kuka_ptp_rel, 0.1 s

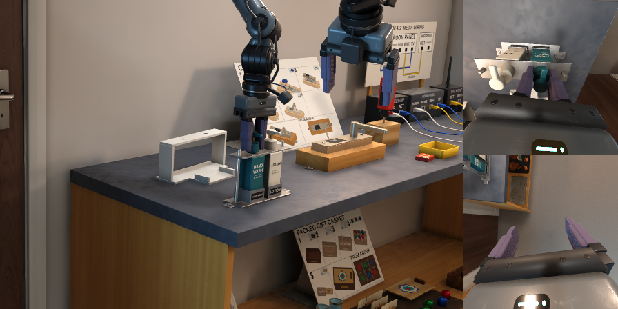R joints 35 47 -47 96 -69 -17 -124, 477 -202 378, 14 41 -90, 88 -47 -8, 94. L joints 40 47 -93 77 -41 -22 -123, 349 340 144, 0 1 -100, -80 -60 0, 31. Torso joints 786. Camera 204 -1480 580, 5 97 -25, 100 -4 6

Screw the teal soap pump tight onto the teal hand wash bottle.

L: GRIP(43.9)
